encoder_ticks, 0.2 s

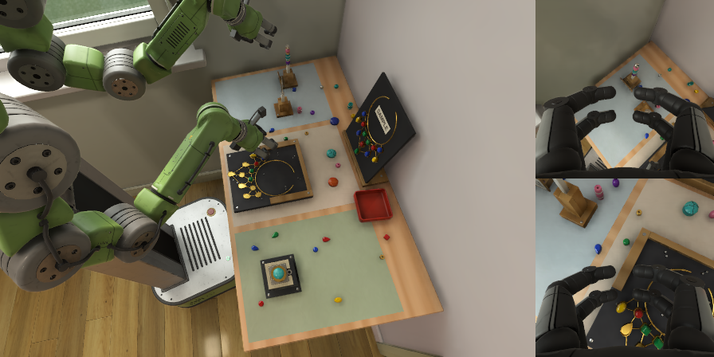R joints -34 -33 46 87 145 84 -95, 450 -3 54, 50 13 -86, 26 -97 0, 21, tips 18 -18 130, 18 18 131, -18 18 131, -18 -18 131. L joints -11 -23 71 78 112 124 -97, 544 210 250, 47 33 -82, 57 -82 0, 22, tips 18 19 130, 18 -19 131, -18 -19 131, -18 19 131. Torso joints 759. Base. Camera 314 -494 804, 11 44 -89, 91 -40 -8
1666,1678,2574,3039,3702,3008,963,21,18,-18,130,18,18,131,-18,18,131,-18,-18,131,1917,1789,2857,2937,3320,3460,943,22,18,19,130,18,-19,131,-18,-19,131,-18,19,131,759,0,0,2048

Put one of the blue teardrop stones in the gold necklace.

1649,1810,2567,2917,3690,3052,961,19,18,-17,130,18,18,131,-18,17,131,-18,-18,131,1917,1786,2856,2942,3322,3458,944,22,18,19,130,18,-19,131,-18,-20,131,-18,19,131,759,0,0,2048
